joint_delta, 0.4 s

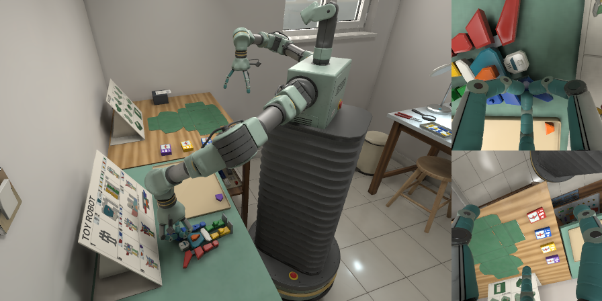R joints 102 29 -82 108 -119 124 128, 441 -101 310, 0 0 -100, 0 100 0, 142, tips 0 -82 147, 71 41 147, -71 41 147. L joints 43 93 -79 85 -104 74 44, 240 651 24, -14 -2 -99, 26 96 -6, 7, tips 0 12 133, 11 -6 133, -8 -5 133. Torso joints 396. Base. Camera -230 1049 748, 47 -70 -54, -83 -55 -1

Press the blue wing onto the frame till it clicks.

R500500500499500500500500 L489544455554564336554494t500492500i493504500m505503499 B500500500
